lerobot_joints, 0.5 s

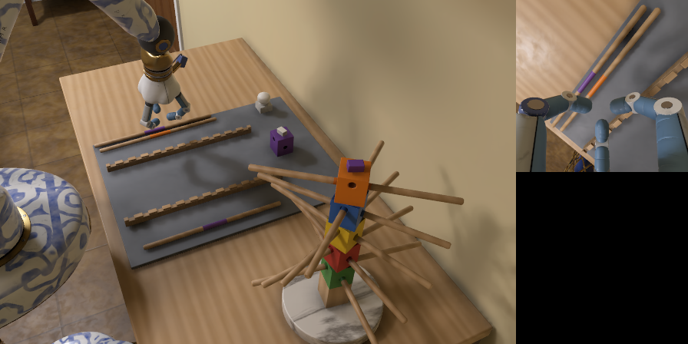R joints -36 37 -5 107 29 34 88, 437 297 79, -3 23 -97, 17 -96 -24, 25, tips 0 -22 133, 17 10 132, -17 10 133. Torso joints 573. Base. Camera 284 -680 807, 28 67 -68, 92 -38 0
{"j1.pos": -35.9, "j2.pos": 36.8, "j3.pos": -5.4, "j4.pos": 106.9, "j5.pos": 28.8, "j6.pos": 33.9, "j7.pos": 88.2, "grip.pos": 18, "thumb_x.pos": 0.0, "thumb_y.pos": -22.4, "thumb_z.pos": 132.8, "index_x.pos": 17.3, "index_y.pos": 9.8, "index_z.pos": 132.4, "middle_x.pos": -17.2, "middle_y.pos": 10.2, "middle_z.pos": 132.6, "t1.pos": 573.1, "forward.pos": 0.0, "left.pos": 0.0, "turn_left.pos": 0.0}

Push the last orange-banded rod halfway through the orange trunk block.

{"j1.pos": -36.7, "j2.pos": 42.4, "j3.pos": -3.6, "j4.pos": 106.0, "j5.pos": 34.1, "j6.pos": 27.9, "j7.pos": 91.6, "grip.pos": 16, "thumb_x.pos": 0.0, "thumb_y.pos": -19.5, "thumb_z.pos": 132.5, "index_x.pos": 17.1, "index_y.pos": 9.9, "index_z.pos": 132.3, "middle_x.pos": -17.2, "middle_y.pos": 9.6, "middle_z.pos": 132.6, "t1.pos": 573.1, "forward.pos": 0.0, "left.pos": 0.0, "turn_left.pos": 0.0}
